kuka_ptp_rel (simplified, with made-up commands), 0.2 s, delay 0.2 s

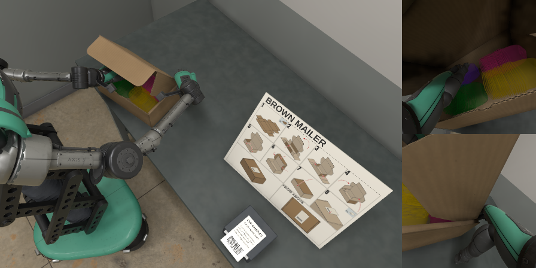R joints 45 19 -46 54 86 -52 -63, 578 -59 875, 8 20 -98, 39 89 21, 96, tips 15 -13 123, 21 106 124, 4 106 125, -13 107 121, -28 105 102. L joints 3 19 -43 113 -26 -83 73, 404 93 871, 15 0 -99, -90 -42 -13, 30, tips 56 -104 74, 27 -144 97, 4 -153 102, -18 -145 97, -39 -120 89. Torso joints 375. Base. Camera 198 -655 1794, 31 38 -87, 79 -61 2

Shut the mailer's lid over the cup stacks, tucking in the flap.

L: PTP_REL {A1 -1.30, A2 1.23, A3 1.54, A4 1.17, A5 1.32, A6 3.66, A7 1.99}
L: GRIP(29.9)
